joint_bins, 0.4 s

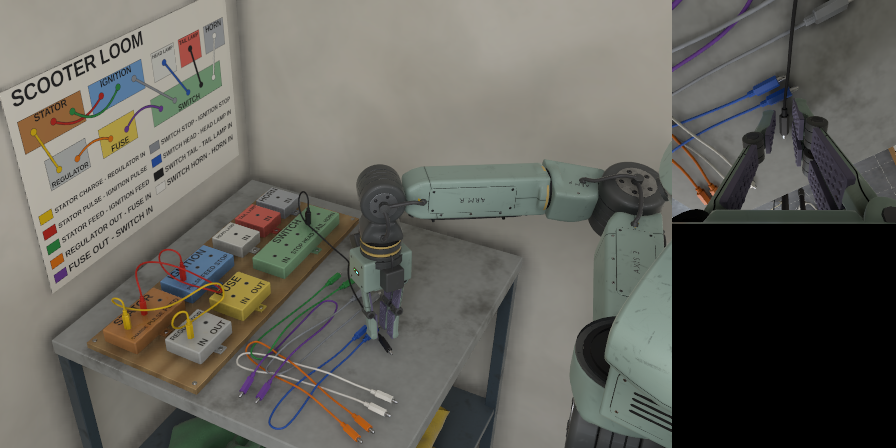R joints 72 104 -82 115 -72 92 68, 642 -92 37, -4 1 -100, -41 -91 0, 18. Torso joints 578. Base. Camera 67 708 892, 53 -64 -56, -77 -64 -1

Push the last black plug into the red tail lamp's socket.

128 125 122 130 123 124 129 37 128 128 128 128
